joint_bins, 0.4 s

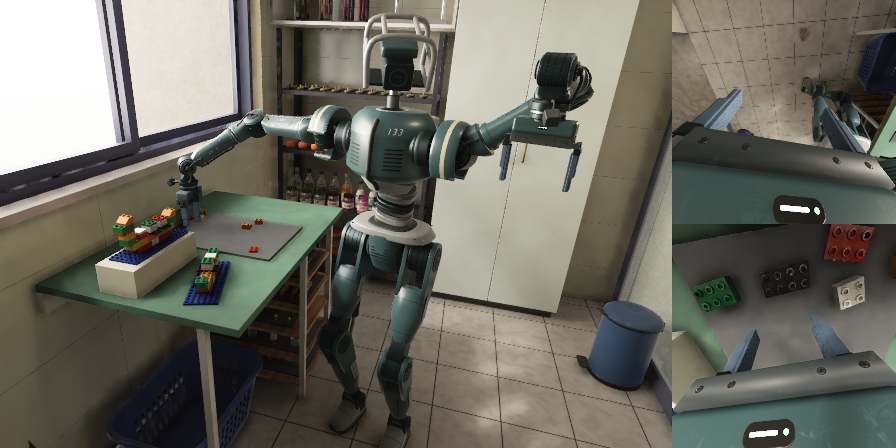R joints 66 92 -100 65 -74 60 37, 272 -691 56, -1 -1 -100, -92 -39 1, 73. L joints 10 128 -1 93 128 -97 2, 333 479 450, 0 0 -100, 0 -100 0, 110. Torso joints 462. Base. Camera 1267 614 679, -78 -51 -37, -56 83 4

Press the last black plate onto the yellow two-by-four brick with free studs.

128 128 128 128 128 128 128 169 128 128 128 128 128 128 128 255 128 129 116 128
